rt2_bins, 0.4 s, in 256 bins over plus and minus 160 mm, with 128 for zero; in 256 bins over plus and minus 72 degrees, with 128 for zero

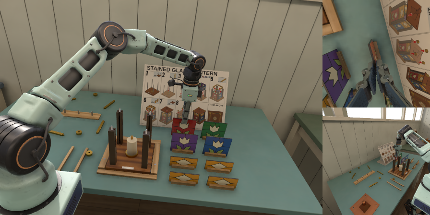R 528 -409 98, 4 0 -100, 100 0 4, 3. Base. Camera -325 -319 657, 86 2 -51, 7 -99 8

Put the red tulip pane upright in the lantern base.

0 128 128 140 128 128 128 255 128 128 128
